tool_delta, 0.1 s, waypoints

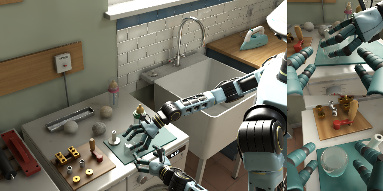R -26 869 954, -77 56 -32, -39 -1 92, 68, tips 19 -42 131, 19 42 131, -19 42 131, -19 -42 131. L 36 853 871, -52 20 83, 85 0 53, 76, tips 19 46 131, 19 -46 131, -19 -46 131, -19 46 131. Base. Camera 1785, 2 55 84, 100 -3 0

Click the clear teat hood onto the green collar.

R478500514499500499501i500501500m500500500r500499500 L501500499500500499500t500500500i500498500m500499500r500500500
